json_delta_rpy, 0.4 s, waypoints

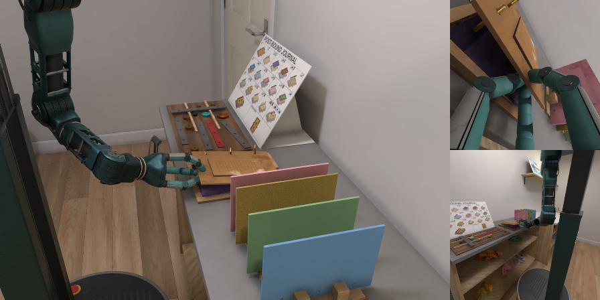R 367 -57 50, 98 -8 -20, 3 -87 49, 0, tips 0 -6 151, 11 6 152, -5 3 151. Base. Camera 212 -948 630, 21 84 -49, 97 -25 0

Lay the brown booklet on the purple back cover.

{"arm": {"position": {"x": 0.0, "y": 0.0, "z": -2.0}, "rotation": {"roll": 0.1, "pitch": -0.8, "yaw": 0.0}, "grip": 0.03, "thumb": {"thumb_x": 0.0, "thumb_y": -3.4, "thumb_z": -0.2}, "index": {"index_x": 2.1, "index_y": 1.2, "index_z": 0.0}, "middle": {"middle_x": -2.4, "middle_y": 1.8, "middle_z": 0.0}}}
